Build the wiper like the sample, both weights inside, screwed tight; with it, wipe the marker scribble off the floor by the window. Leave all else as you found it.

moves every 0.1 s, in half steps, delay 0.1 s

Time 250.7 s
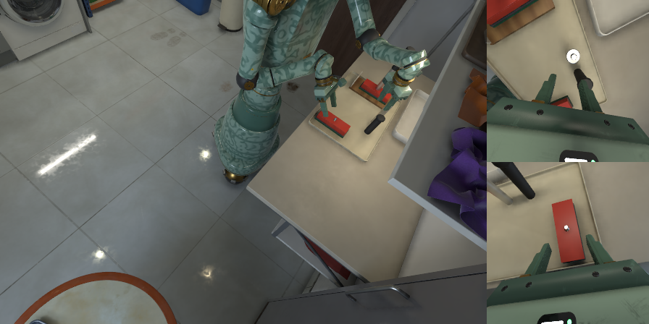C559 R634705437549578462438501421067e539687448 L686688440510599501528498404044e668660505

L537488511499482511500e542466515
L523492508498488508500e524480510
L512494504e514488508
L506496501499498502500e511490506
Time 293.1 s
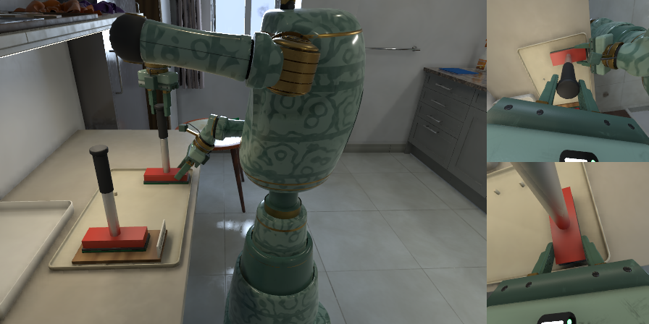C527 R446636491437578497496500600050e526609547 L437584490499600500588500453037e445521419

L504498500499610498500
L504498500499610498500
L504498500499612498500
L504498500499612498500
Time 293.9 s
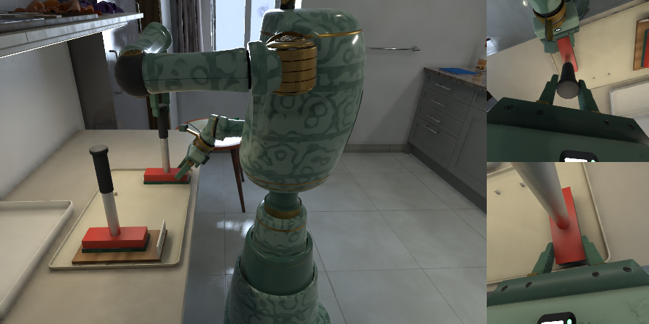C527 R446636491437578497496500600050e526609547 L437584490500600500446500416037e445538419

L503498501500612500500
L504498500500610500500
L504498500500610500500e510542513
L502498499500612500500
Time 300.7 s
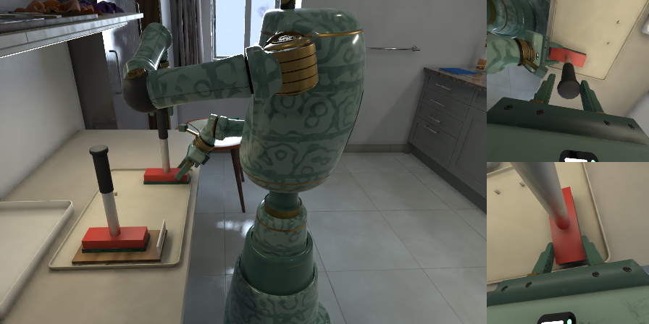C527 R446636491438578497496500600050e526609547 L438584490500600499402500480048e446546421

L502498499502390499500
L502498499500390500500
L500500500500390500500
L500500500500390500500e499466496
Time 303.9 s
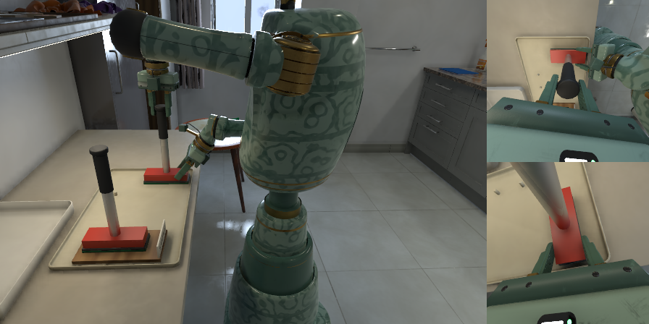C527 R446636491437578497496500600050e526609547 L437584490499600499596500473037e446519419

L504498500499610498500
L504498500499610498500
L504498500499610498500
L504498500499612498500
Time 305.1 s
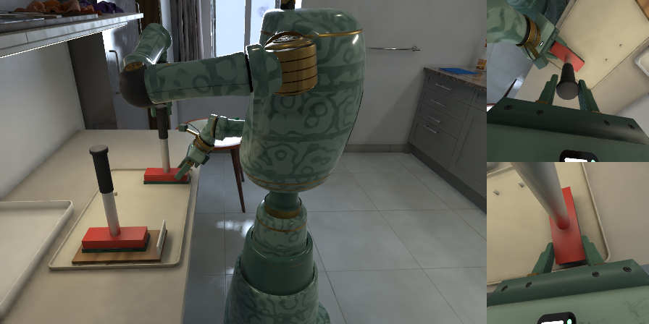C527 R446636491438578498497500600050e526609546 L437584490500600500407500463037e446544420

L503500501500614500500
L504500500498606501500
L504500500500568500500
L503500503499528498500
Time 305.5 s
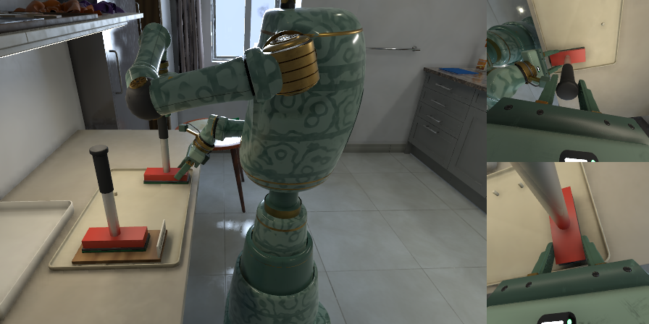C527 R446636491437578498498500600050e526608546 L437584490500600500409500541038e448552423

hold
L504500500
L504500500500496500511
L504500500500462500500e497494497
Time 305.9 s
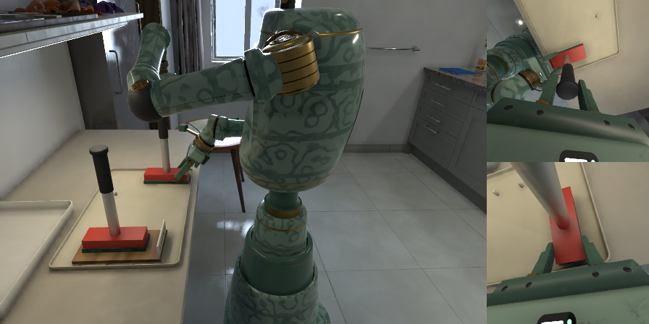C527 R446636491437578498497501600050e526608546 L437584490500600500414500551037e448553423

L503500501500424500500
L500500500500406500500
L500500500500402500500
L500500500500402500500e494470490
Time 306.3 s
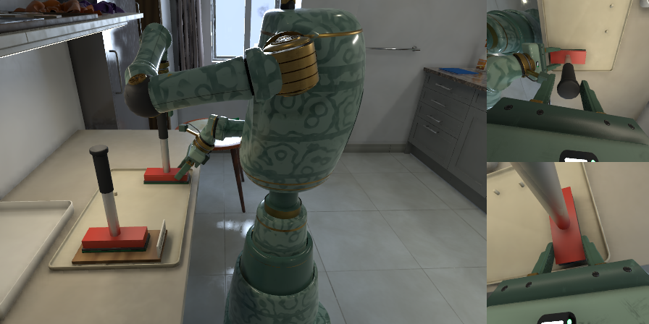C527 R446636491438578497496500600050e526609547 L437584490500600499400500507048e447549422

L500500500500404500500
L500498500500404500500
L500498500500404500500
L500498500502404499500
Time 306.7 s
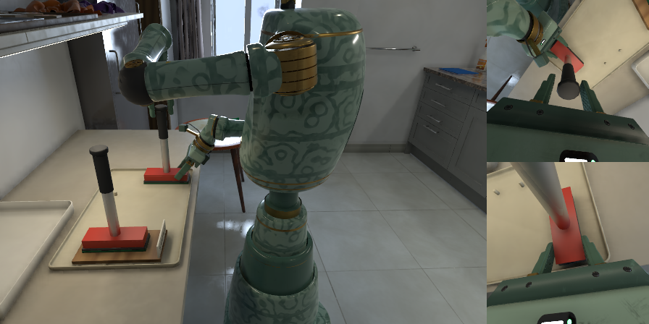C527 R446636491438578497496500600050e526608547 L438584490500600499421500438048e446541420

L500500500503404501500e497472493
L500500500500404500500
L502500499500402500500
L500498500500402500500
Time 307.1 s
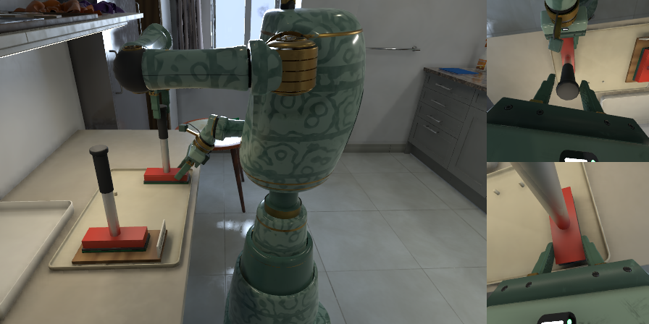C527 R446636491438578497496500600050e526609547 L437584490500600500482500402048e445534419

L499498498500404500500
L500498500500404500500
L500500500500418500460
L500500500500490500460
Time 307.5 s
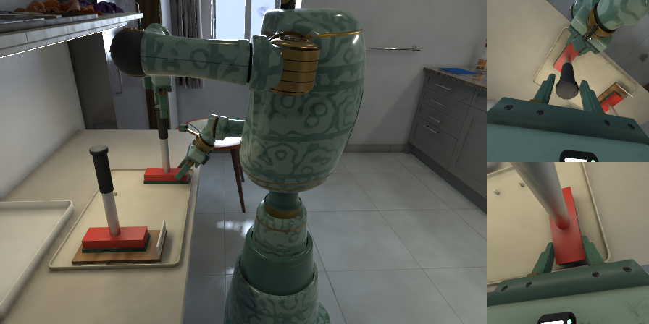C527 R446636491438578497496500600050e526609547 L438584490500600500553500415048e445526419

L500498500500568500460
L502498499500606500500
L502498499500614500500e499550498
L502500499500616500500
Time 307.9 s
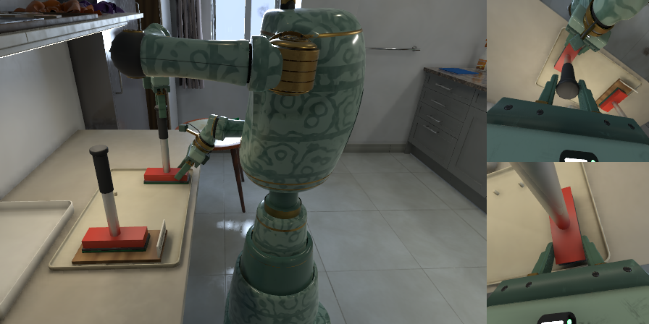C527 R446636491438578498497500600050e526609546 L437584490500600500528500404038e445528418

L502500499500614500500
L502500499500616500500
L502500499498614501500
L500500500500614500500
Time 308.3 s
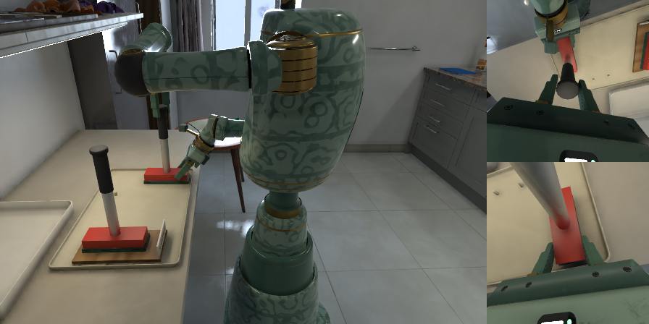C527 R446637491438578498497501600050e526608546 L437584490500600500447500415037e445538419

L500500500500614500500e507546508
L500502500500614500500
L503502501500614500500
L503502501500616500500
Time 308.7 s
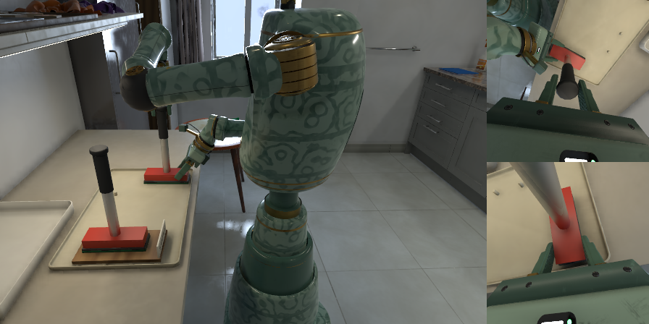C527 R446637491438578498497501600050e526609547 L437584490500600500402500481038e447546421

L503502501499608498500e511538517
L503502503499568498500
L505502502500526500500
L504500500
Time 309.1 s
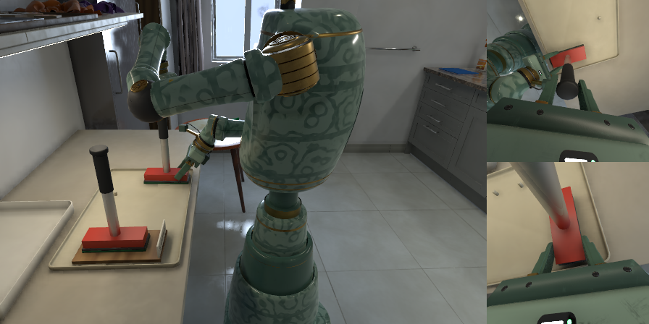C527 R446637491438578498498501600050e526609546 L437584490500600500413500549037e448553423

L504500499500504500500
hold
L503500501500502500519
hold
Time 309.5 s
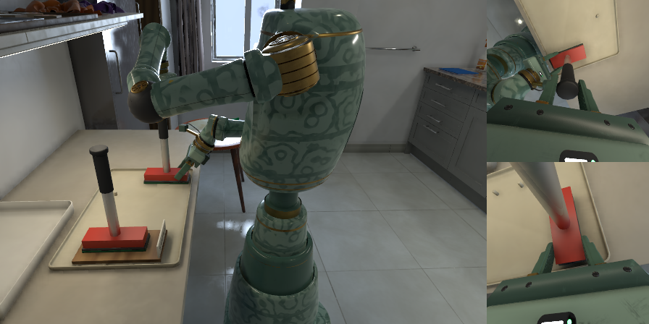C527 R446637491438578498497500600050e526609546 L437584490500600500414500551037e448553423

hold
hold
L502494499
L501464497498494501500
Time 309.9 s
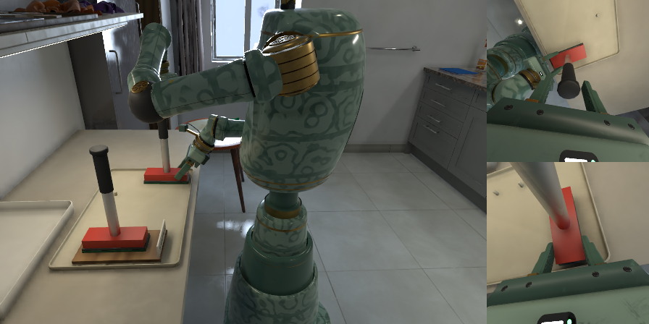C527 R446637491438578498497501600050e526609546 L437584490500600500414500551056e449554423

L500436496498488501500
L503444492498476501500
L504472488496466501500
L503492486496462501500
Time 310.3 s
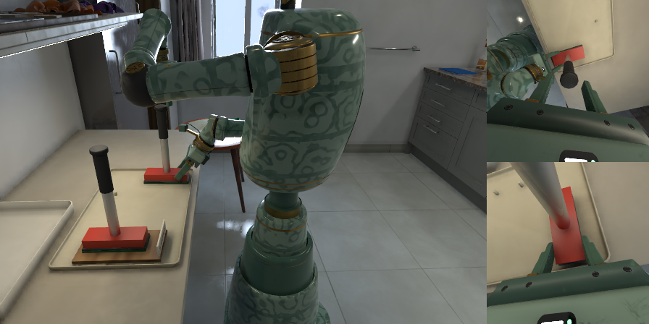C527 R446637491438578498497501600050e526609546 L438575489499600499410500543056e446543422

L505500485496462500500
L505502485494462500500
L506502487494462500500
L506502487496462501500
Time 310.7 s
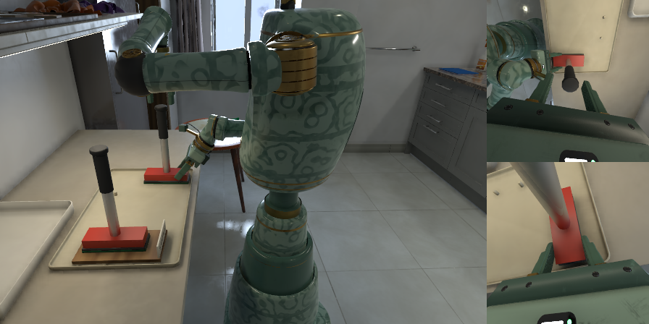C527 R446637491438578498497501600050e526609546 L439574486499600495401500515056e445536419

L506504487496462500500
L505504485496464500500
L506502487496464500500e500488494
L506502487496462500500
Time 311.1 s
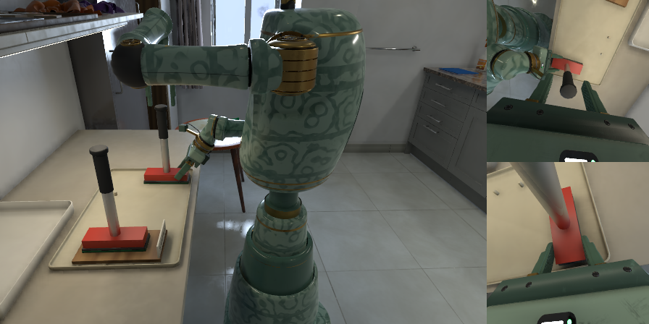C527 R446637491438578498497501600050e526609547 L440575483501600491401500487056e445532417

L506502487495462498500
L506504487495462498500
L506502487495462498500
L508502486497462497500
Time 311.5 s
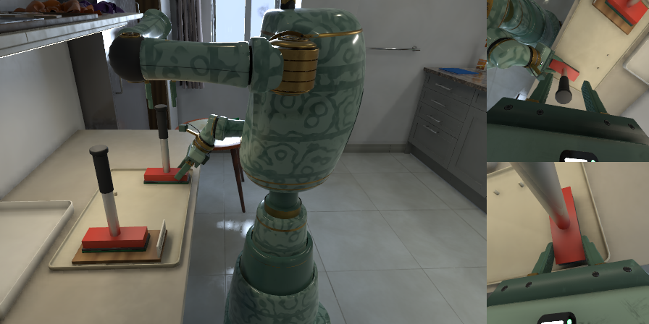C527 R446637491438578497497501600050e526609547 L441575480505599488409500459056e445528415

L506502487497462497500
L506504487497462497500
R500500500500498500516 L506504487497464497500
L508502488497464497500
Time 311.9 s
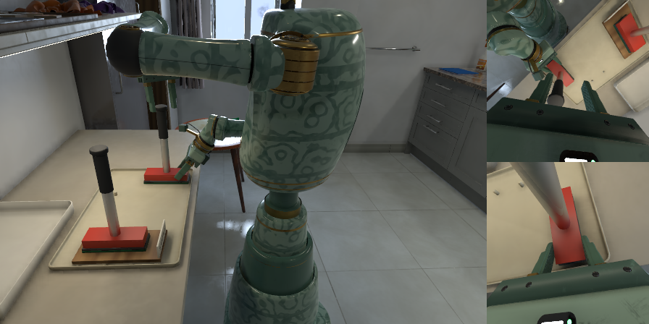C527 R446637491438578497497501600050e526609547 L443576478511599488425500434056e445525413

R500494500 L508502488497462497500
R500462500502494499500e492500497 L508502488497462497500
R498426501501490497500e488500485 L508502488496462495500
R496404501500486496500e485502474 L506502489498462494500
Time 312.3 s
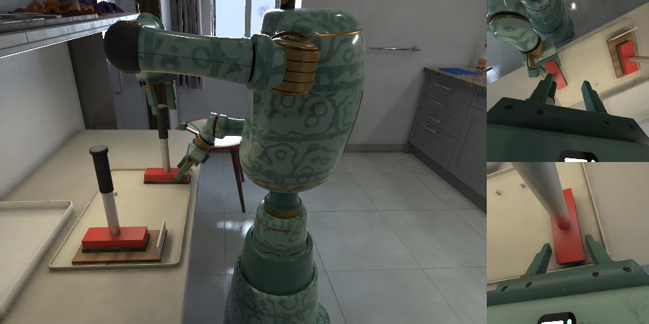C527 R446633491438578496494500600066e525609547 L444577475516598489446499416056e446523410

R496396501500480496500e480502459 L506504489499462496484
R496392501500478496500e475500441 L508504488499464496500
R496398501502478495500e470496430 L506502489499466496500
R498438501e461494472 L503502492499478496500
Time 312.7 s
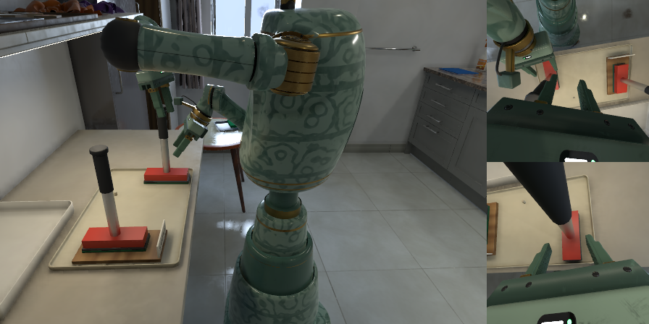C527 R445612491442580488481501598066e521609538 L446578473522597493472499404040e446522405

R498478501500496500500e452492532
R498498501500500500500e445488562 L501500502500500500500
Re441480568
Re440474566
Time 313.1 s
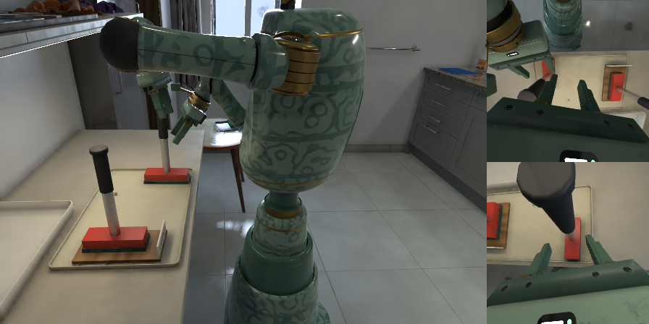C527 R445604491443581485475500597066e512607541 L446578472524597495482499402040e446521404

Re437468565
Re437460563
R501498502e435454560
Re434446556
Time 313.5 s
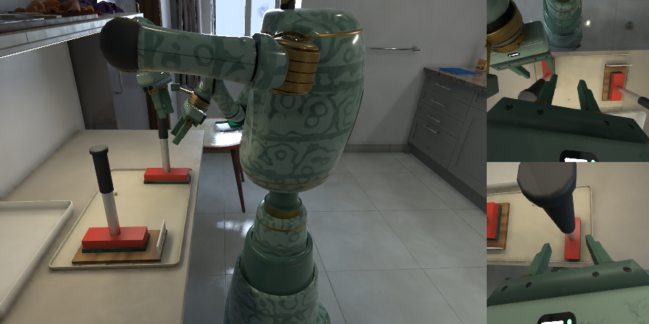C527 R445604491443581486475500597066e498600555 L446578472524597495482499402040e446521404

R500500500e435440549
Re438434544
Re439430537
R501494502499498498496e441428532 L502500499500498500500
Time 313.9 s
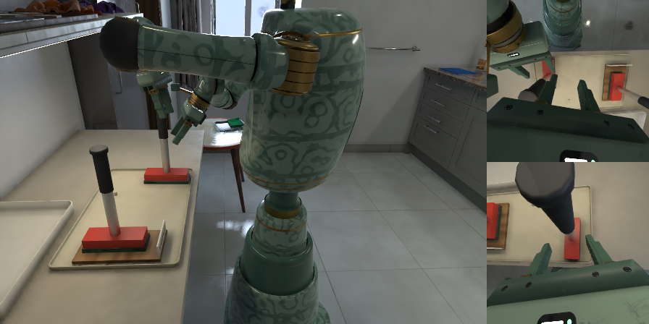C527 R445604491443581486475500597066e484588565 L446578472524597495482499402040e446521404

R499458503501490497500e448430520 L503502492499486498500
R498416501500482496500e451430513 L505504485500470496500
R497400499500478494500 L507508480500462496500
R498408501502480495500 L510510477500462496500
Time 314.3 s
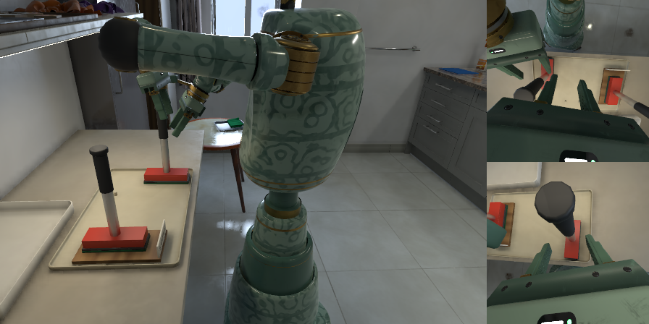C527 R445595492446582482469500595066e473572570 L446579470526597497493499400040e447521401

R495432504501484497500 L509512473500462496500
R494462507499490498500 L510514470500462496500
R496482506499494498500 L511516468500462496500
R497492503 L510518464500462496500
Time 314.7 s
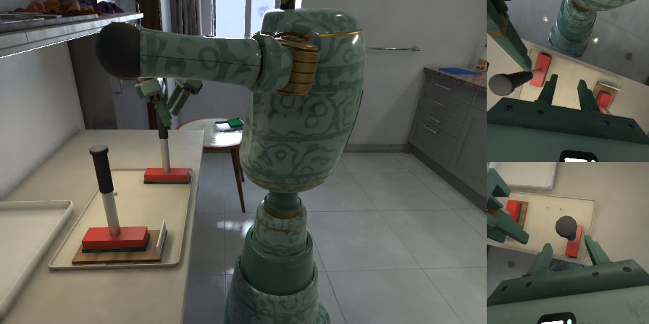C527 R444580493450584476458501591062e468561573 L448581465529596506522499402040e449523391

L510522460502464495500
L509522458502464495500
L508522456502462495500
L509522458503462497500
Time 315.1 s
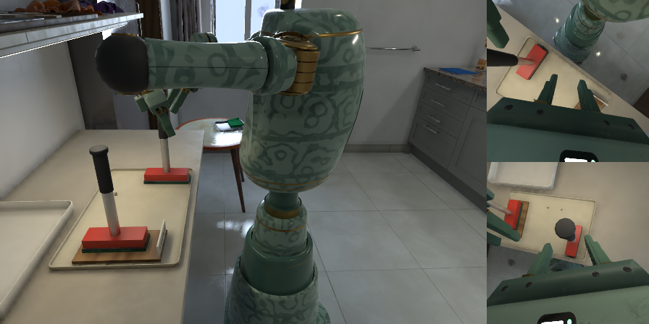C527 R443579493451584475457501590062e468561574 L450586456529595515548499412040e454526379

L511524457503462497500
L510524455503462497500
L508524456503464497500
L508524456503464497500
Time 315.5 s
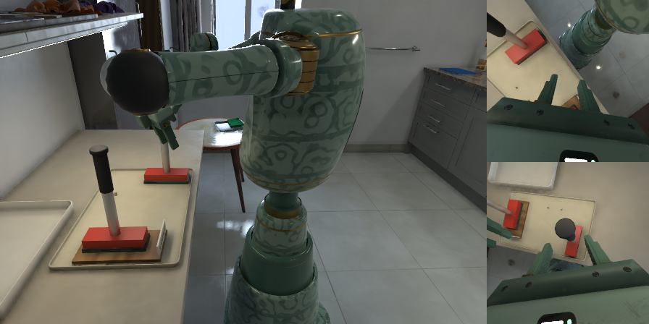C527 R443579493451584475457501590062e468561574 L452591447525593525572500430040e463530366

L507522457503462497500
L507522457503462497500
L508524456504462499500
L508524456504462499500
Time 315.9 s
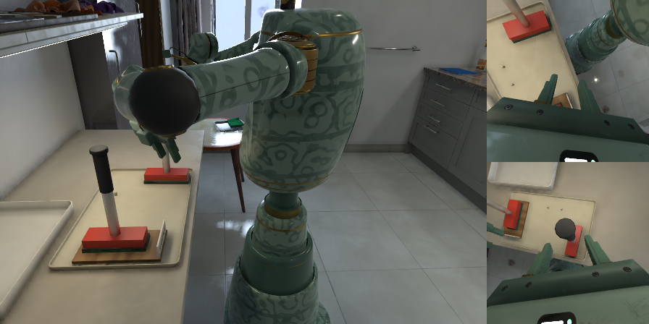C527 R443580493451584475457501590062e468561574 L454597437519592534588499453040e475533354

L506522455504464499500
L506524455504464499500
L506524455504462499500
L508522454506462500500
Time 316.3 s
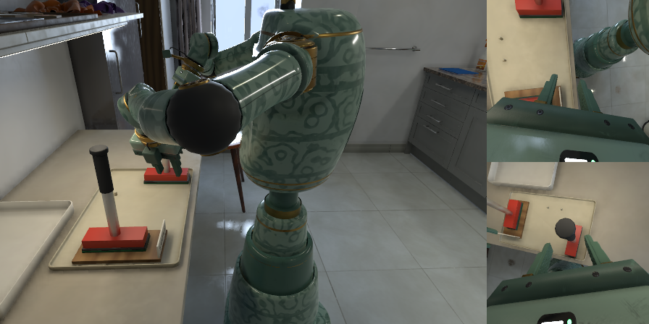C527 R443580493451584475457501590062e468561574 L455602427509591541598499480040e489535346

R500498500 L506522455504462500500
L505524453504462500500
L505524453504462500500
L507524452504462500500
